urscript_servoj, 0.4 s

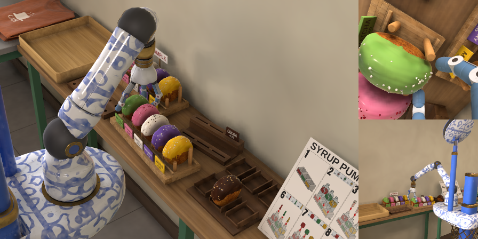R joints 3 39 45 104 -34 52 61, 454 235 89, 0 0 -100, 100 -6 0, 95, tips 0 -98 138, 29 17 146, -29 17 146. Torso joints 509. Base. Camera -367 -1026 1170, 49 63 -61, 81 -59 3
servoj([0.0546, 0.6731, 0.7879, 1.8161, -0.5928, 0.9031, 1.0609])
rq_move(85)
set_thumb([0.000, -0.098, 0.138])
set_index([0.029, 0.017, 0.146])
set_middle([-0.029, 0.017, 0.146])
set_torso([0.509])
set_base([0.000, 0.000, 0.0000])

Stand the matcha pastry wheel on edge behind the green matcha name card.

servoj([0.1103, 0.5475, 0.8745, 1.7576, -0.4708, 1.0602, 0.9851])
set_thumb([0.000, -0.099, 0.138])
set_index([0.030, 0.017, 0.146])
set_middle([-0.029, 0.018, 0.146])
set_base([0.000, 0.000, 0.0001])
